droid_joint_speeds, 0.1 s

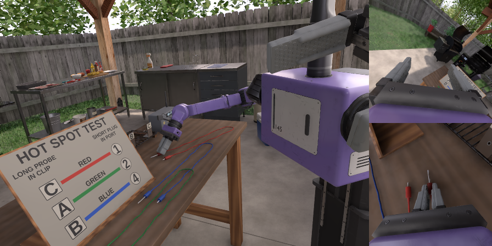R joints 126 120 46 107 82 57 -55, 441 -504 19, 62 28 -73, 41 -91 0, 13. L joints 155 105 78 124 64 78 16, 448 429 471, 97 -12 -21, -3 -93 37, 94. Torso joints 764. Base. Camera 596 587 515, -24 -92 -32, -96 28 -9

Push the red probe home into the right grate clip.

[-0.18, 0.23, 0.48, 0.44, -0.64, 0.07, 0.94, 1.00, 0.00, 0.02, 0.01, 0.00, 0.01, 0.01, -0.02, 0.00, 0.000, 0.000, 0.000, 0.00]
